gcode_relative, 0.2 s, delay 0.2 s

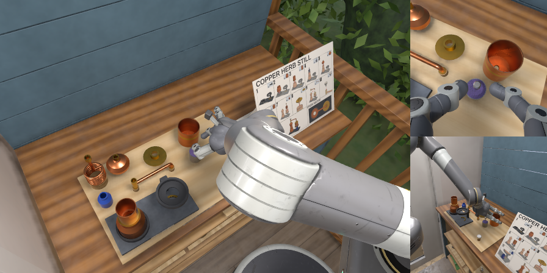R 588 -215 138, 63 -14 -77, -17 -99 4, 30, tips 0 -28 176, 30 125 157, 0 26 178, -30 125 157. Base. Camera 424 313 940, 16 -56 -81, -92 -38 7

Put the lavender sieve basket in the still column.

G91 G1 X-0.1 Y0.0 Z-0.5 A0.0 B0.0 C0.0 S31.2
